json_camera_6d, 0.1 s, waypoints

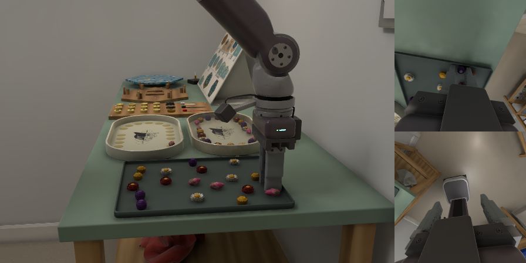R -294 -2 257, 0 96 28, -45 26 -86, 94. L 130 87 705, 1 96 28, 10 28 -95, 25. Base. Camera 304, -1 -96 -28
{"right": {"position": [-0.294, -0.002, 0.257], "rotation": [0.893, 0.125, -0.433, -0.450, 0.255, -0.856], "gripper": 0.094}, "left": {"position": [0.130, 0.087, 0.705], "rotation": [0.995, -0.041, 0.094, 0.102, 0.281, -0.954], "gripper": 0.025}, "base": [0.000, 0.000, 0.000]}

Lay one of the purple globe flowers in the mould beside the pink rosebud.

{"right": {"position": [-0.294, -0.002, 0.257], "rotation": [0.893, 0.124, -0.433, -0.450, 0.256, -0.855], "gripper": 0.094}, "left": {"position": [0.130, 0.087, 0.705], "rotation": [0.995, -0.046, 0.092, 0.101, 0.279, -0.955], "gripper": 0.014}, "base": [0.000, 0.000, 0.000]}
